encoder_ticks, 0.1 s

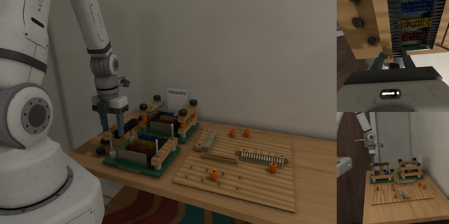R joints -28 23 138 -3 20 11, 368 162 121, 0 -1 -100, 34 -94 2, 51. Torso joints 535. Camera -41 -498 491, 66 65 -38, 69 -72 -2
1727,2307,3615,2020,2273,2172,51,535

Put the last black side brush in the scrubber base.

1736,2345,3622,2055,2222,2130,41,535
